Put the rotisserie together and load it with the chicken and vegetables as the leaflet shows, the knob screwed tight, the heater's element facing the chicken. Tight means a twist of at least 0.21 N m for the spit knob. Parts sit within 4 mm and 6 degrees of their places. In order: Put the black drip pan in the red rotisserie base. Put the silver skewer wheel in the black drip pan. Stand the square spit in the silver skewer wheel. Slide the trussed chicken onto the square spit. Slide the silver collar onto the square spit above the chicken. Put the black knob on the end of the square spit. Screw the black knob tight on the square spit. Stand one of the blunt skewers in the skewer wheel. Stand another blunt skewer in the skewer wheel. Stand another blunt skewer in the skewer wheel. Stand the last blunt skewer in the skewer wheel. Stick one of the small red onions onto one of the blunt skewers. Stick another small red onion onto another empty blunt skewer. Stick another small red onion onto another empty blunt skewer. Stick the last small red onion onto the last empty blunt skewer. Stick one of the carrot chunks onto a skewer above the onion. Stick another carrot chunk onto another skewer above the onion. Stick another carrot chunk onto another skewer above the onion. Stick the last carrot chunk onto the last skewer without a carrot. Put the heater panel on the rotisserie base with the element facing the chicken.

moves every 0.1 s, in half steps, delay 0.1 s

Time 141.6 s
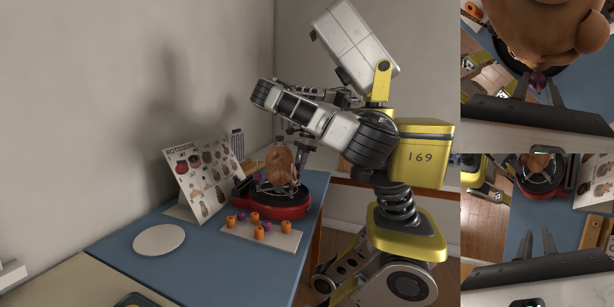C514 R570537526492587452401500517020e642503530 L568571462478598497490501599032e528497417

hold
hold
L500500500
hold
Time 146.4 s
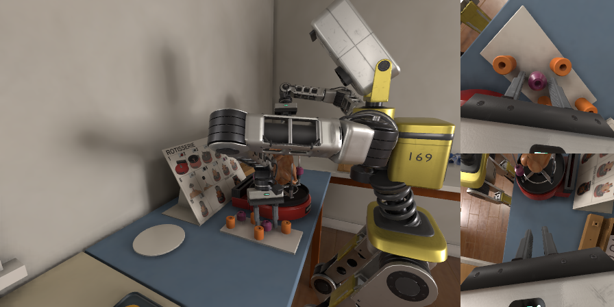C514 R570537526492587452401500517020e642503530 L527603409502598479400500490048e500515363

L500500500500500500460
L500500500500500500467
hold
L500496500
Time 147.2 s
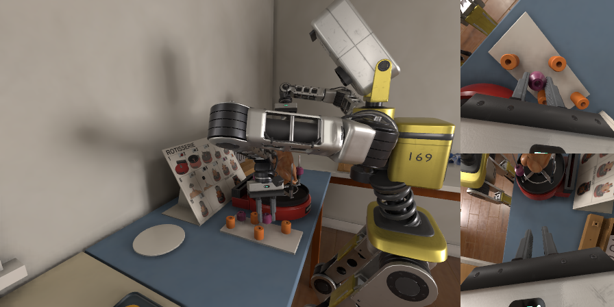C514 R570537526492587452401500517020e642503530 L528594410502598480401500489032e500512361

L506398531500496500500
L508398535498494499500
L510400542498494499500
L510402549500494500500
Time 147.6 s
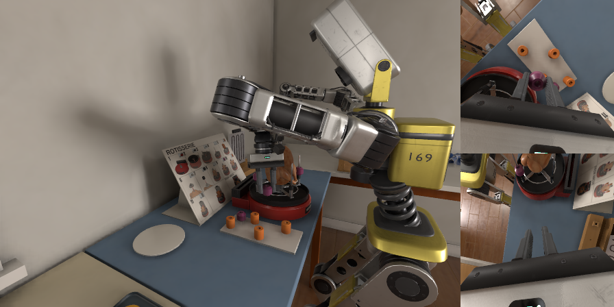C514 R570537526492587452401500517020e642503530 L529572417503598480401500485032e503500362

L510406552500494500500
L510406552498494499500e524452540
L510406554500494500500
L512408556500494500500
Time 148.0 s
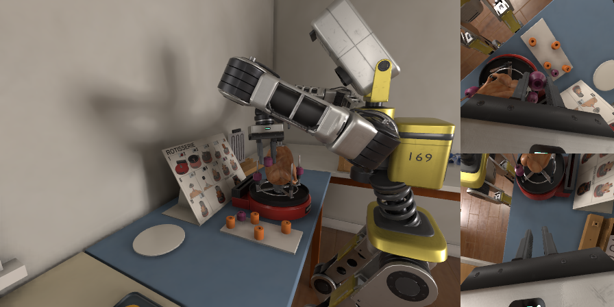C514 R570537526492587452401500517020e642503530 L531550428504598480402500481032e507490370

L512412558500494500500
L513418564500494500500
L517434578500492500500
L518452592500492500500
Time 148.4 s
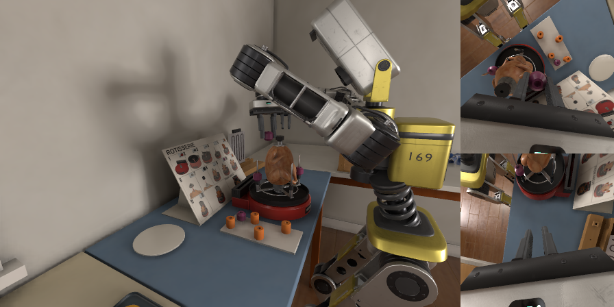C514 R570537526492587452401500517020e642502530 L534531442505598480403500476032e514482381

L518478599500492500500
L518504599502492501500
L515544584500492503500
L513578567500492503500
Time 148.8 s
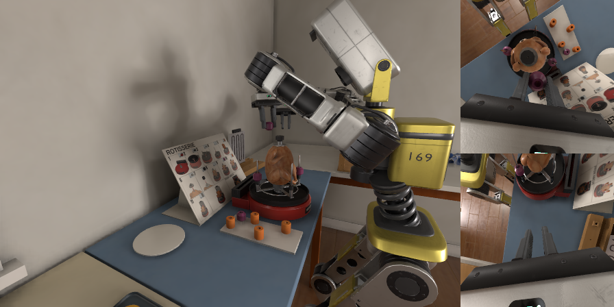C514 R570537526492587452401500517020e642502530 L538528463506598480405500470032e524482401

L509586553502494501500e515538548
L506578546502494501500
L505560535
L504542524499498502500
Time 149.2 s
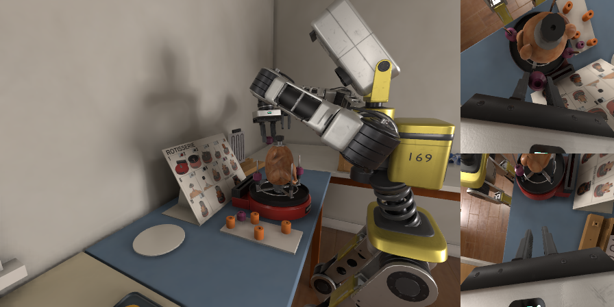C514 R570537526492587452401500517020e642503530 L540545475507598480406499466032e528491413

L501522511500498500500
hold
hold
hold
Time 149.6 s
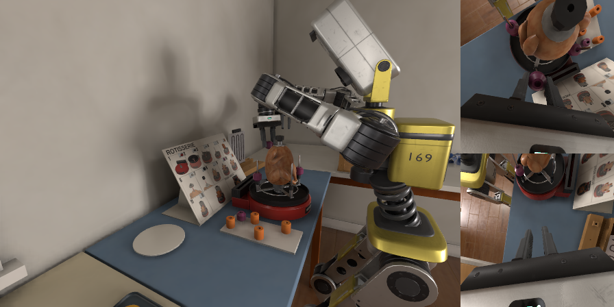C514 R570537526492587452401500517020e642503530 L540549477507598480407499465032e529494416

L498508499
L495514496501500498500
L494516498
L497516500
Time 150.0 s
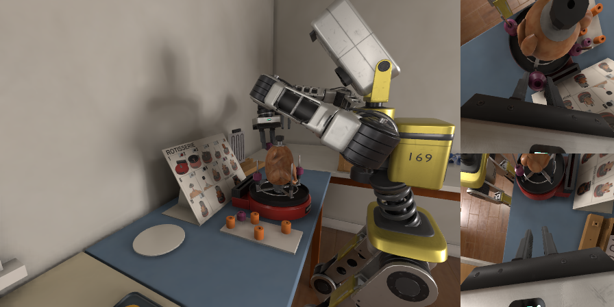C514 R570537526492587452401500517020e642503530 L540551476507598480407500464032e528495416

L502516501
L500518500
L500530500
L500542500
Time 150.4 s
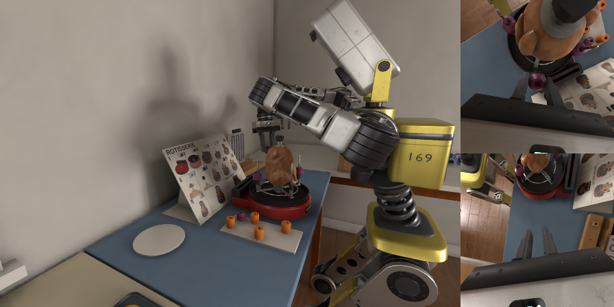C514 R570537526492587452401500517020e642503530 L540557476507598480406500465032e527497416

L503550500
L501556498
L500554500
L500548500
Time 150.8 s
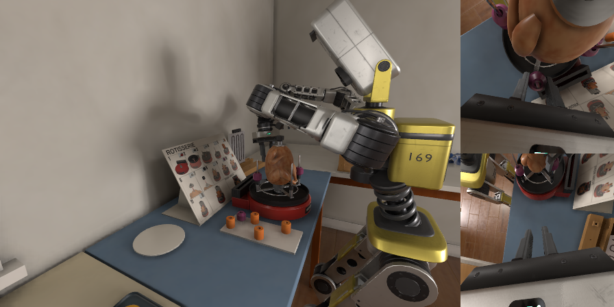C514 R570537526492587452401500517020e642503530 L540567476507598480406500465032e525501417

L502536501
L502524501
hold
hold
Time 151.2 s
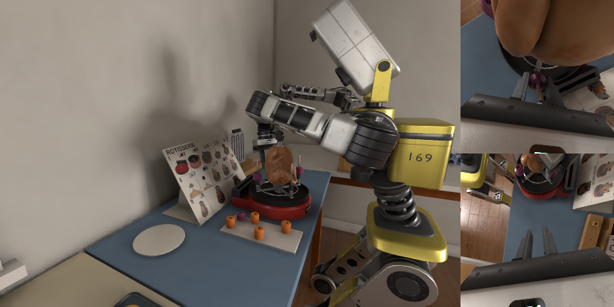C514 R570537526492587452401500517020e642503530 L540574476507598480407500465032e525505418

L501500498
hold
hold
L499500502500500500515
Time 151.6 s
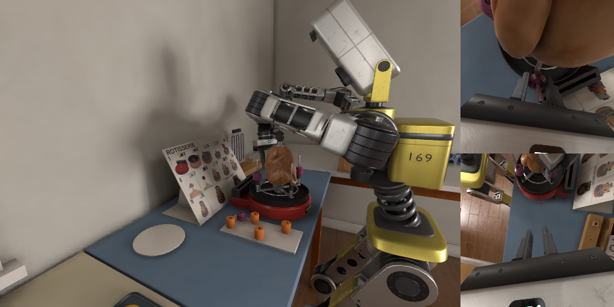C514 R570537526492587452401500517020e642503530 L540574476507598480406500465032e525505417

hold
L500500500
L499482502
L497456507
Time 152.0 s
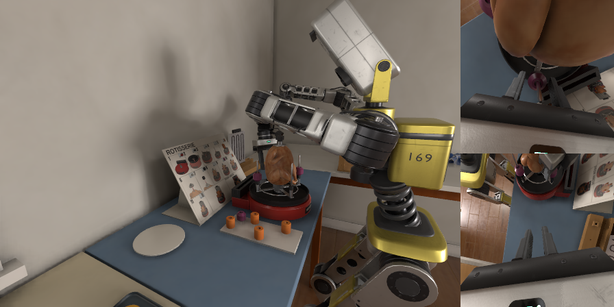C514 R570537526492587452401500517020e642503530 L540574476507598480406500465047e525505418

L494432508500506500500
L492418501500516500500
L486410489500528500500
L483404476500538500500
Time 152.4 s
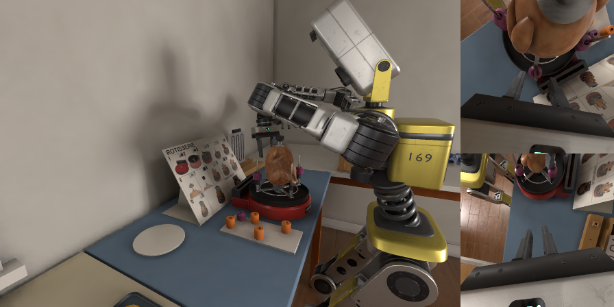C514 R570537526492587452401500517020e642503530 L538558477506598480404500473047e527500417

L479408465500544500500
L473414457500550500500e492452462
L466438447498554499500e480460451
L462470436497556500500
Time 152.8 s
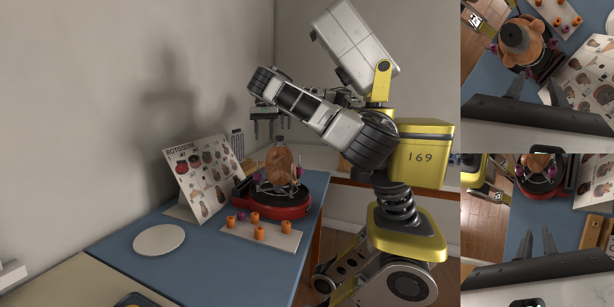C514 R570537526492587452401500517020e642503530 L533538469498598480400500508047e526490410

L457498432499558502500
L457516432500558500500
L459530433498556499500
L459540433498556499500
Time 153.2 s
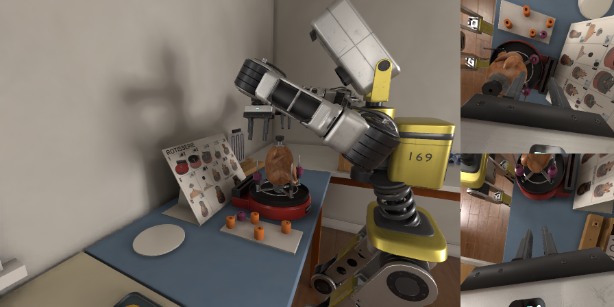C514 R570537526492587452401500517020e642503530 L524539454489598482413500550047e517487395

L459546433500558500500
L460546435500558500500
L462552439500556500500
L465562441498556499500
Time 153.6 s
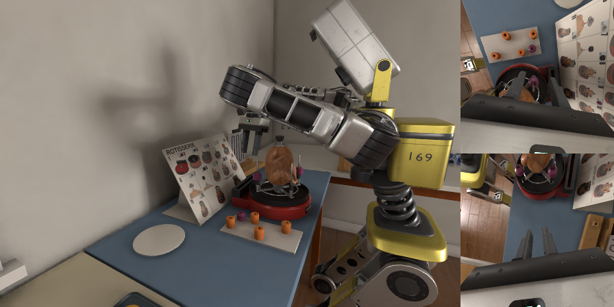C514 R570537526492587452401500517020e642503530 L515549439482598488443499582047e507493378

L469574449498556499500e480540432
L475586462500552500500e484542443
L481594472500548500500e486548460
L488600480500544500500
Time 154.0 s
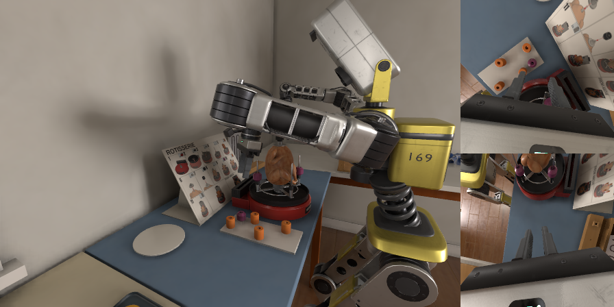C514 R570537526492587452401500517020e642503530 L509567429479598496481500598047e502502363

L493594487500538500500
L493582489500534500500
L493564492500528500500
L497548495500520500500
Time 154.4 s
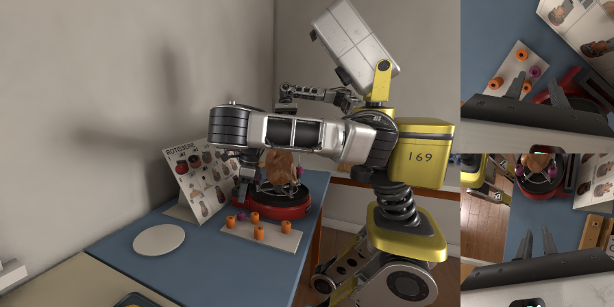C514 R570537526492587452401500517020e642502530 L507586426479598502509500600047e500513358

L500528497500510500500
hold
hold
L498518499500500500504
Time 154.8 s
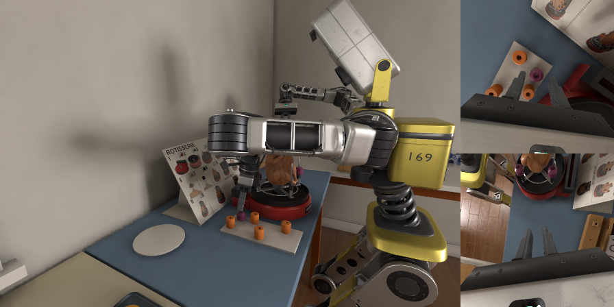C514 R570537526492587452401500517020e642503530 L507591426480598503516500599047e500516358

L498538499
L500550500
L502550501500500500497e499518514
L500536500e498510509
